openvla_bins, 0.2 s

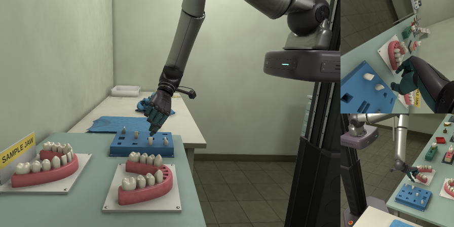R -61 56 805, -49 86 15, 15 25 -96, 17, tips 15 24 124, 15 69 126, 7 43 74, -10 41 66, -21 39 59. Base. Camera 352, 4 -97 -24

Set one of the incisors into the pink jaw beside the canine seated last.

125 137 142 126 137 130 45 128 128 128 128 128 128 128 128 128 128 128 128 128 128 128 128 128 128
